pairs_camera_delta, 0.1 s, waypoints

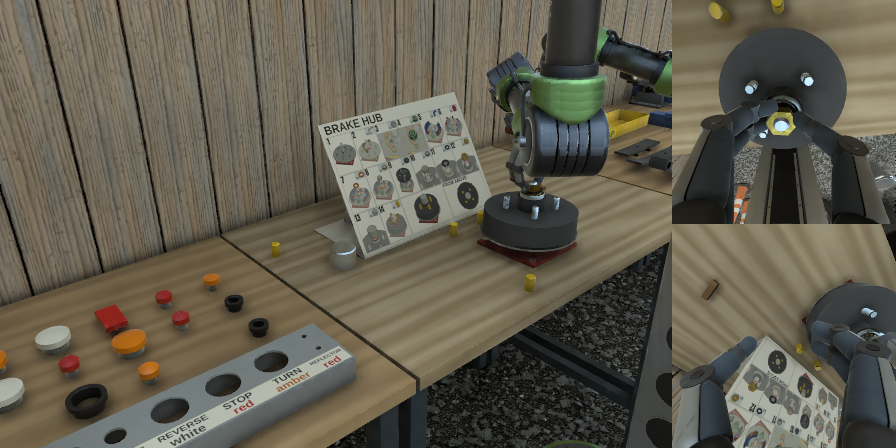R 472 -204 1356, 4 91 42, -2 42 -91, 59, tips 0 -39 145, 12 38 146, -12 37 146. L 409 -90 1253, 4 90 42, 91 -21 35, 19, tips 0 17 144, 12 -15 145, -12 -22 147. Base. Camera 618, -5 -90 -43

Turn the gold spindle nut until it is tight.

R: position x=+1 y=+0 z=-1 rotation rx=+0.1 ry=-0.4 rz=-0.1 grip=+1 thumb thumb_x=+0 thumb_y=+0 thumb_z=+0 index index_x=+0 index_y=+0 index_z=+0 middle middle_x=+0 middle_y=+0 middle_z=+0 | L: position x=+2 y=+1 z=-5 rotation rx=+0.1 ry=+1.2 rz=+0.5 grip=-16 thumb thumb_x=+0 thumb_y=-5 thumb_z=-2 index index_x=+0 index_y=+3 index_z=-1 middle middle_x=+0 middle_y=+5 middle_z=-2 | base forward=+0 left=+0 turn_left=+0.0
